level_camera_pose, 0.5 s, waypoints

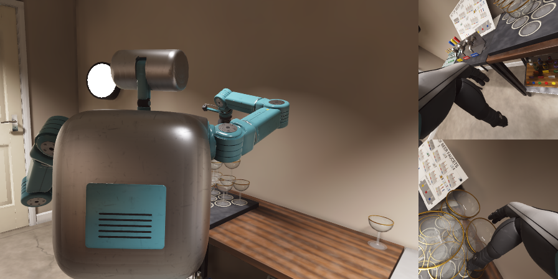R 75 216 1380, -4 100 5, 30 -3 95, 96, tips 15 -11 123, 21 105 125, 4 105 125. L -309 464 1102, 0 100 0, 4 0 -100, 88, tips 15 5 124, 21 -98 125, 4 -98 125. Base. Camera 555, 1 16 99, 100 -4 0
R519554595496600505530497595096t500500500i500500500m500500500 L423616526500600500504500400088t500500500i500500500m500500500 B500500500

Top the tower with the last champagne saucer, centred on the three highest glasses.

R557565572498600504546498589096t500502501i500499501m500498501
